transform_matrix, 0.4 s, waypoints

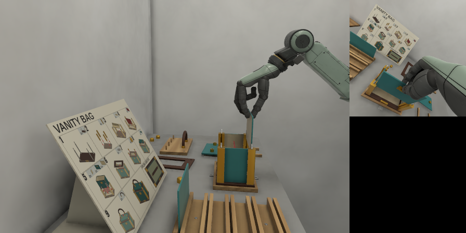R 581 179 224, 5 2 -100, 98 17 6, 0, tips 19 46 148, 31 63 150, 8 64 149, -13 51 67. Base. Camera 474 1068 373, 38 -91 -18, -92 -39 -1
matrix: -0.168 0.984 0.054 0.581 0.986 0.167 0.016 0.179 0.007 0.056 -0.998 0.224; gripper: 0.000; thumb: 0.019 0.046 0.148; index: 0.031 0.063 0.150; middle: 0.008 0.064 0.149; ring: -0.013 0.051 0.067
base: 0.000 0.000 0.000

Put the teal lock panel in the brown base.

matrix: -0.170 0.985 0.042 0.581 0.986 0.169 0.011 0.179 0.004 0.043 -0.999 0.173; thumb: 0.021 0.062 0.142; index: 0.029 0.054 0.147; middle: 0.007 0.057 0.145
base: 0.000 0.000 -0.001
